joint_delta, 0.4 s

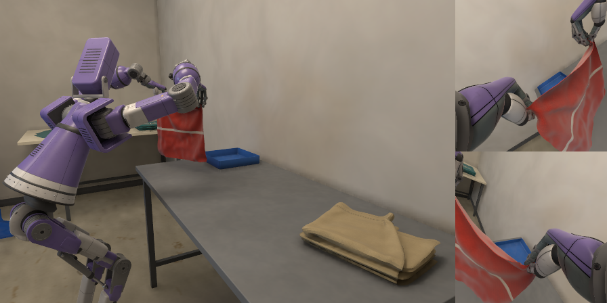R joints 145 49 -82 99 83 -76 38, 579 -158 1162, 15 4 -99, 95 27 15, 0, tips 10 42 124, 21 48 124, 10 55 127, -12 47 122. L joints 152 47 -89 104 87 -71 42, 554 118 1162, 15 -5 -99, -93 33 -16, 0, tips 12 -46 122, 22 -50 126, 3 -48 126, -12 -47 121. Torso joints 361. Base. Camera -459 -1336 1273, 71 67 -22, 68 -73 -1

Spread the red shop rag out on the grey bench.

R526509508522494465541501t510539477i497479488m495484492r500500500 L485484537457507491455500t509465478i496526486m503513492 B500500500
